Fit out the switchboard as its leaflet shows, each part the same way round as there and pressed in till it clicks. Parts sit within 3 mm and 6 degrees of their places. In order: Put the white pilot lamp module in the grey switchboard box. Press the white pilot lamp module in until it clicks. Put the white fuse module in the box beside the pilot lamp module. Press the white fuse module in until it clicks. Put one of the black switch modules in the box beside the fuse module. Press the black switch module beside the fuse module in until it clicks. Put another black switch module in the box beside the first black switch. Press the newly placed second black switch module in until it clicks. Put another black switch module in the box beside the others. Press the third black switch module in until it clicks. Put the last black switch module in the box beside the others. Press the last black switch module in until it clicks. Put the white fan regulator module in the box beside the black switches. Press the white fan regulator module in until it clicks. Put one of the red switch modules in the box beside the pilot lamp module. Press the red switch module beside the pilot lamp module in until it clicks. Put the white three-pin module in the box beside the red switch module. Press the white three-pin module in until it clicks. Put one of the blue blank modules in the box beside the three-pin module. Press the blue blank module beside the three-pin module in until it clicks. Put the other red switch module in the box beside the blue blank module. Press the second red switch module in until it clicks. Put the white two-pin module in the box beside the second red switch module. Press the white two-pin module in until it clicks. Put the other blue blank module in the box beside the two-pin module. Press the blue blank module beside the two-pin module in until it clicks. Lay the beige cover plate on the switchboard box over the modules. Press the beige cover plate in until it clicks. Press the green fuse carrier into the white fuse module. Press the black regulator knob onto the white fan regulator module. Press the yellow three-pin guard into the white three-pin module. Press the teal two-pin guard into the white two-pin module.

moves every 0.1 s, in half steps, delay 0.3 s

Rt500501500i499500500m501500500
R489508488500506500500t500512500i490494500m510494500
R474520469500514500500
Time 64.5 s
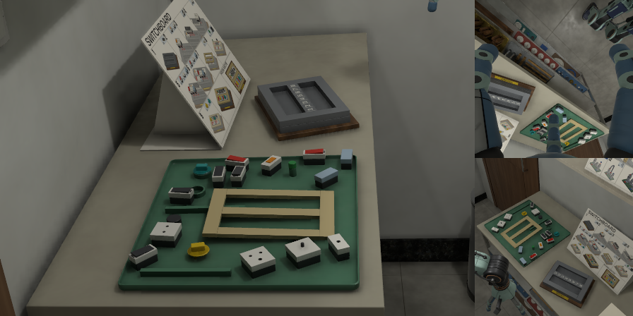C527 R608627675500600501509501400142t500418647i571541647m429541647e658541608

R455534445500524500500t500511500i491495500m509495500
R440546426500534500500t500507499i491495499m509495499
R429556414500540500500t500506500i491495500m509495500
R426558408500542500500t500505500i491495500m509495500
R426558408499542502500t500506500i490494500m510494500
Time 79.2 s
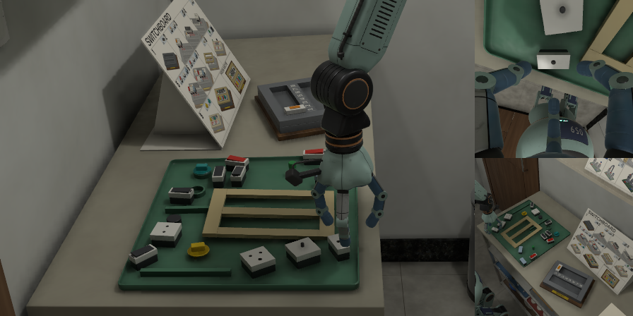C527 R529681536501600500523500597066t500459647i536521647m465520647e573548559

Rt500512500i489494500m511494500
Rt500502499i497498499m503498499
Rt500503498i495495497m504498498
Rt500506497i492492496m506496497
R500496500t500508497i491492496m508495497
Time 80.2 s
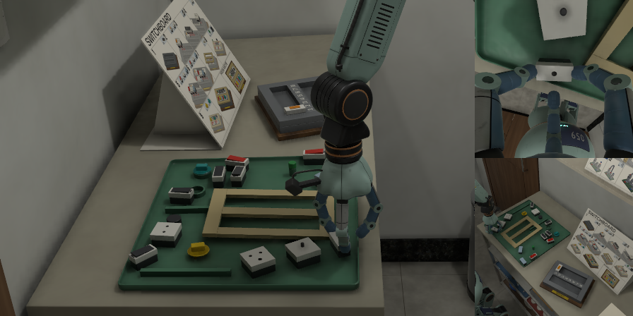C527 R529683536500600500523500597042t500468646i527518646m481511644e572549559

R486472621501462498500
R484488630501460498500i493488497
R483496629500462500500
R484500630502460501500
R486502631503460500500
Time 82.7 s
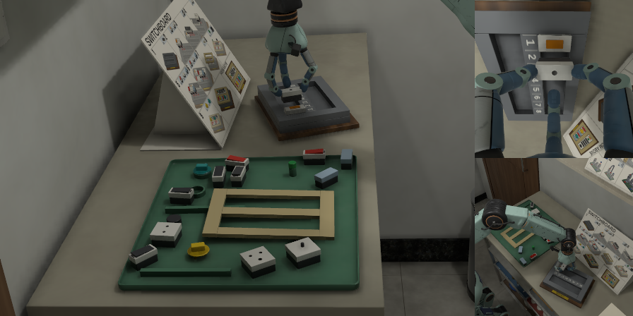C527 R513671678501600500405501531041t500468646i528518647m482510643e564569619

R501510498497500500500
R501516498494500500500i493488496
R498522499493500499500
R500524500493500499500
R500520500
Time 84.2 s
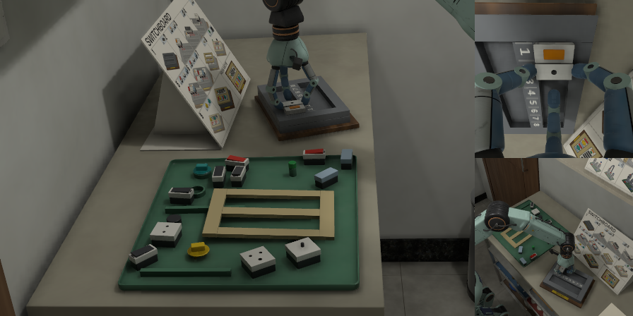C527 R513679677500600500405500531043t500466647i529517647m482510643e562572621

Rt500496500i503502500m487507503
hold
Rm496502501
R500498500m500500501
R500484500t500504499i495497499m505497499
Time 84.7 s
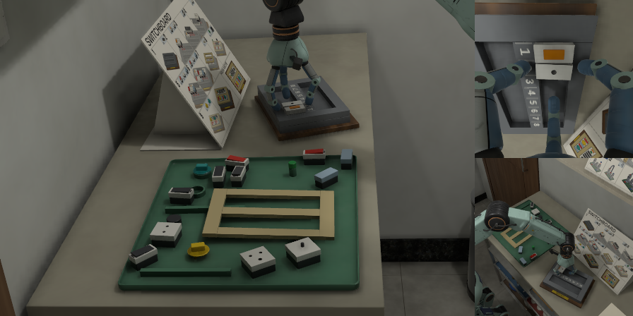C527 R513678677500600500405500531066t500458647i538521647m468519646e563572621

R500470497t500505500i496498500m504498500
R500470494503500500500t500512500i490494500m511494500
R499478492t500511500i490494500m510494500
R500488494t500512500i490494500m510494500
Rt500512500i490494500m509495500
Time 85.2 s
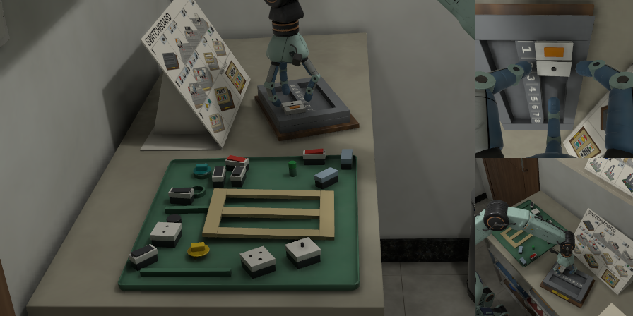C527 R513675677500600500405500531061t500460646i534520646m468518646e563570620

R500500500500500500500t500504500i491495500m504498500
Rt500505500i496498500m504498500
Rt500501499m502499499
R500504500t500505499i496498498m506497498
R500514500t500502500i498499500m501499500
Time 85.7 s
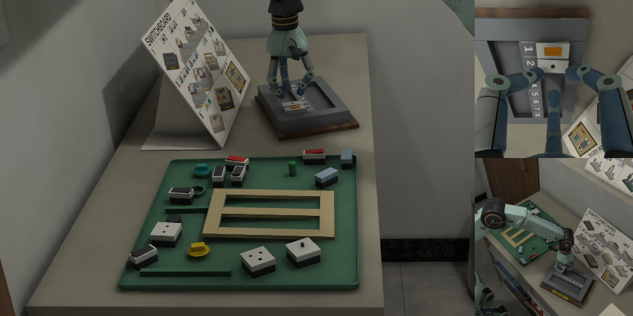C527 R513672676500600501405499531030t500477647i521512647m480511647e564568618

R500522500t500501500i497498499m502499499
R500520500t500500501i500500501m499501501
R500516500
R501518498
R501520498
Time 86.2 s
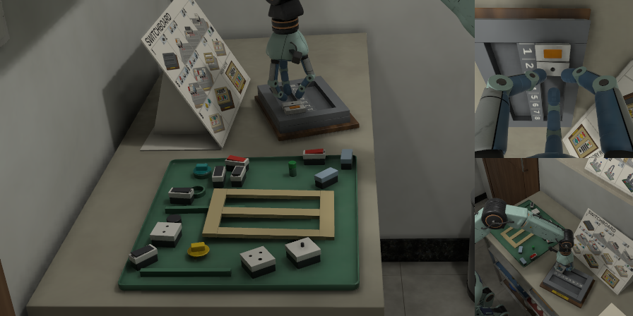C527 R513675675500600501405500531023t500480646i517510646m484510646e563569619

R501526498
R498528499i501500501
Rt500498501
Ri502499501
Rt500497502i503500502
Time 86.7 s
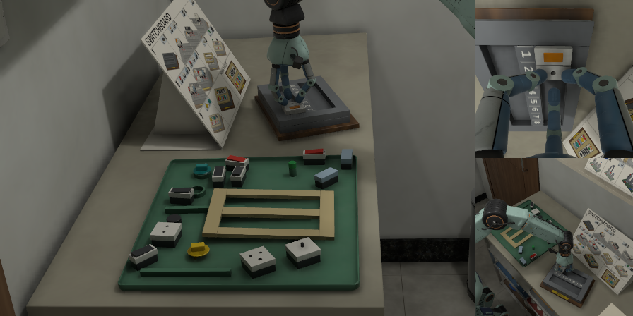C527 R513677675499600501405499531023t500481646i516511646m483510646e563570619

Rt500499501i501499501m501499500
R500516497t500501500i498498499m504497498
R500490497t500505499i494495498m508495496
R490464484502500501500t500503499i495495498
R471446448505496504500t500494500i504502500m496502500
R455452415505492504500t500480502i517510503m481511503
R444472397506488502500t500476502i523513503m475514503
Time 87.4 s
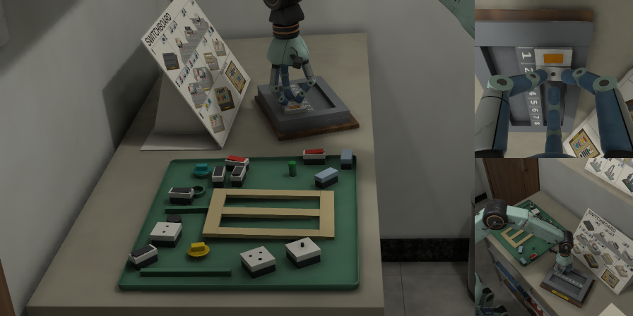C527 R513676675500600501405500531018t500482645i515509645m486508645e563570619

R439488390506488502500
R439496388505488504500
R439498388505488504500t500497500i504503500
R439500388505488504500
R439500388506488505500
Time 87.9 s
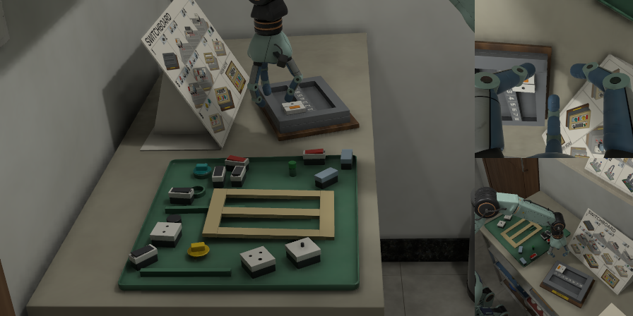C527 R500667653497600506403496524057t500462647i531518647m469518646e563561604

R439502388506488505500
R441502389505488504500
R439502388506488502500
R438500389506488502500
R439500388505488504500
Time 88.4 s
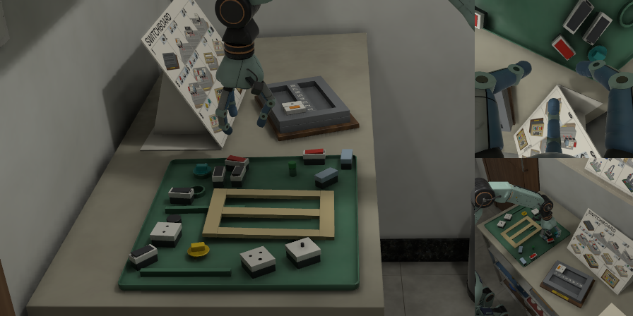C527 R483666622492599511401491512066t500459647i535520647m464520646e558559590

R439502388505488504500
R438502389507490504500
R439502390507490504500
R439502388507488504500
R439502388506488502500
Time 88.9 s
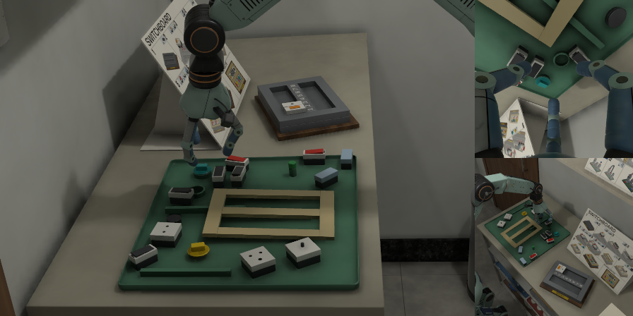C527 R466667591488598516401488500066t500459647i535521647m464520646e550565576

R439504388506488502500
R439512390507488504500
R444524397507488504500
R454534416505490504500
R470542447503494503500
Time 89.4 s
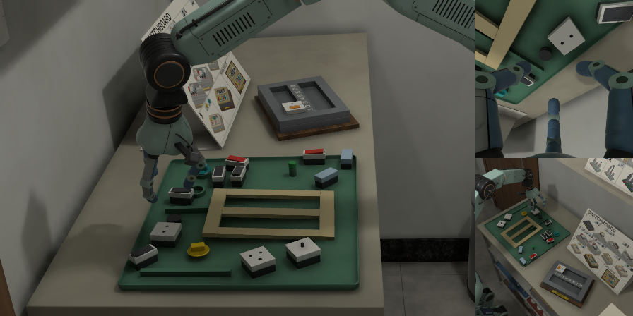C527 R449667560484596521402486489066t500459647i535521647m464520646e540579561

R486538477
R497520492
R498506499
hold
hold
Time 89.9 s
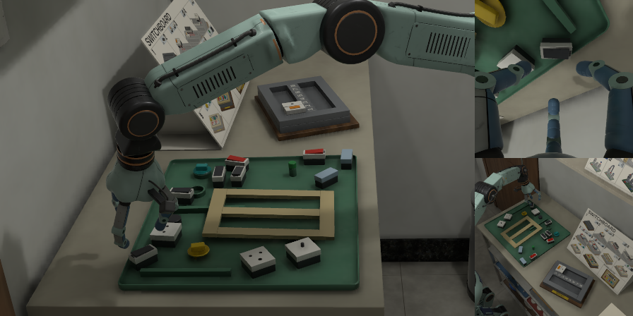C527 R439676541481595524403486482066t500459647i535521647m464520646e532598550

R499508502
R497518503499500502500
R497526503
R499528502
R500526500
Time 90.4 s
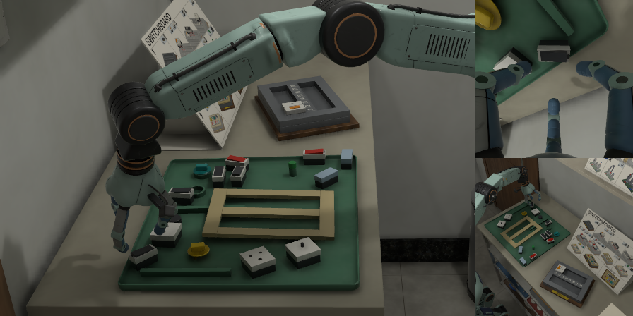C527 R438677541481595524403485482066t500459647i535521647m464520646e532599549

R500522500t500506500i495497500m505497500
R500514500t500512500i490494500m510494500
Rt500512500i489494500m510494500
Rt500501500i498499500m501500500
Rt500502499i496496498m502499499
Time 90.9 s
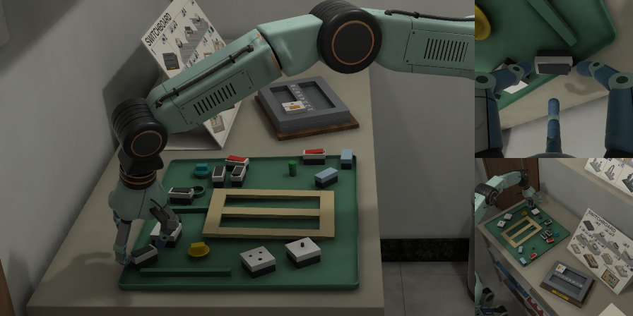C527 R438684542480595524403484482064t500460647i534520647m465520646e531602550

Rt500506497i492492496m505497497
R500494500t500509497i490492496m509495497
R500470500
R503444505t500510498i491490497m506497499
R518428534500504500500
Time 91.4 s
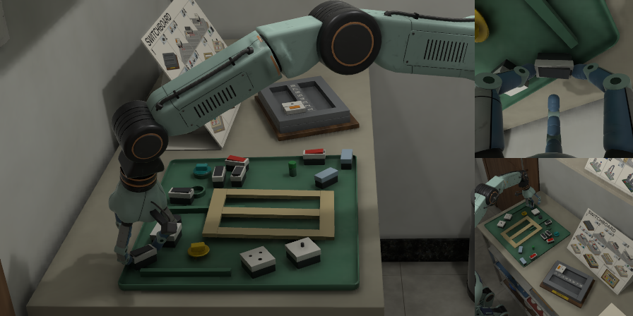C527 R438685542480595524403484482049t500467647i528518646m473515646e531602550

R534428567500506500500i492489497
R548448593498508499500
R557472611500512497500
R560490617501512498500i492488496
R561496615500512500500
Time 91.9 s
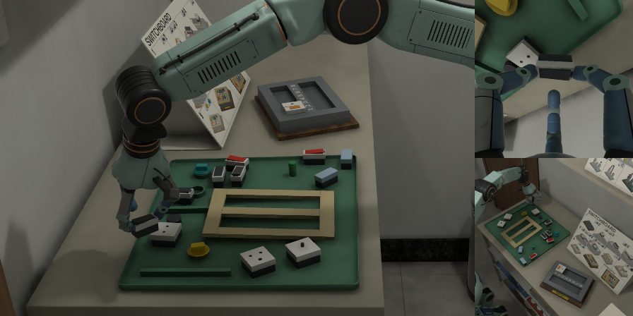C527 R442670549480595524403484484041t500468647i526519646m482511643e536588554

R561498618500512497500
R560498617500512497500
R560500617501512498500t500509497i493487496
R561500615501512498500
R561500615501512498500
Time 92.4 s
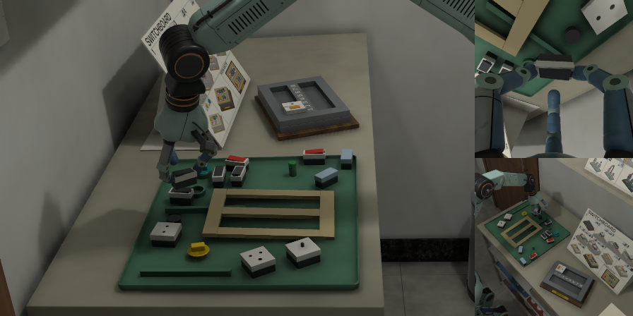C527 R458666581483595525401484494040t500468647i526519646m482511643e546569569

R560500617501512498500
R560498617501512498500
R560498617500512500500
R560500617500512500500
R560500614503512500500
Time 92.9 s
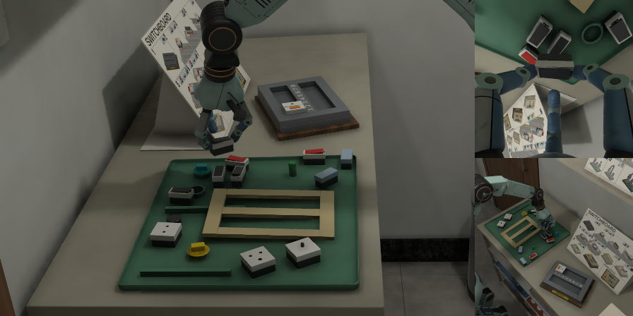C527 R475667613487595527401485505041t500468647i527518646m482511643e555560582

R561498615503512500500
R560498617501512498500
R560500617501514498500
R558502615503512500500
R558502613503510500500
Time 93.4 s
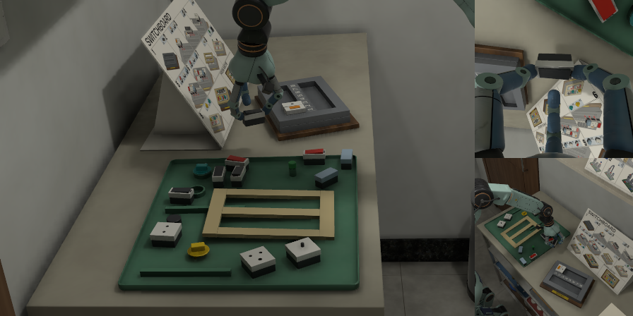C527 R492666645490595529402485516041t500468647i527518646m482511643e562557594

R555506604503510500500
R539514577503508500500i493487496
R526518549503506500500
R511510523
hold
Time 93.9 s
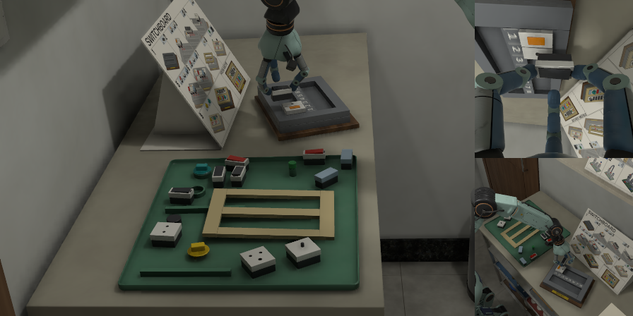C527 R508667676493595530405485526041t500468647i527518646m482511643e566560607

hold
hold
hold
R499508502494502500500
R499514502490502499500
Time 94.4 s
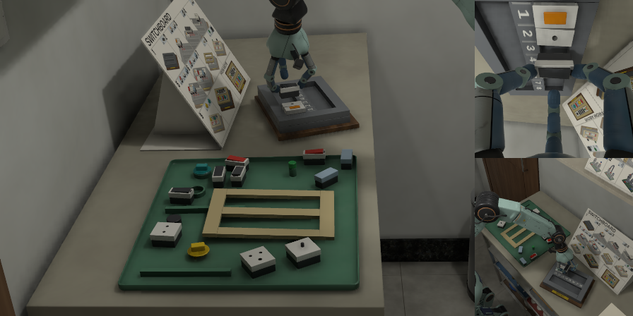C527 R512669683494595532405484528041t500468647i528517646m482511643e566562611

R499520502489500498500
R499522502491500498500
R502522501493500499500
R501518498
R501516498
